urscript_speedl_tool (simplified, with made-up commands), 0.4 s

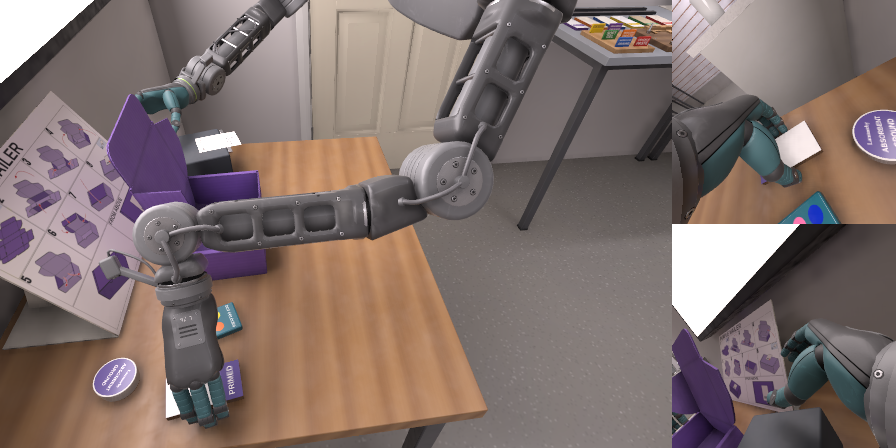R -372 422 721, 15 33 -93, -94 -25 -25, 59, tips 15 10 125, 21 84 126, 4 84 126, -12 85 122. L -174 530 229, 0 100 0, -30 0 95, 63, tips 15 -7 125, 21 -82 125, 4 -87 125, -12 -86 122. Base. Camera 1275, 2 69 72, 100 -2 0

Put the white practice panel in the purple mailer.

right: speedl(in_tool([0.000, 0.000, 0.000, 0.00, 0.00, 0.00]), a=5)
right: rq_move(97)
right: set_thumb([0.000, 0.000, 0.000])
right: set_index([0.000, 0.000, 0.000])
right: set_middle([0.000, 0.000, 0.000])
right: set_ring([0.000, 0.000, 0.000])
left: speedl(in_tool([0.000, 0.000, 0.000, 0.00, 0.00, 0.00]), a=5)
left: rq_move(119)
left: set_thumb([0.000, -0.012, 0.000])
left: set_index([0.000, 0.013, 0.000])
left: set_middle([0.000, 0.013, 0.000])
left: set_ring([0.000, 0.016, 0.000])
set_base([0.000, 0.000, 0.000])
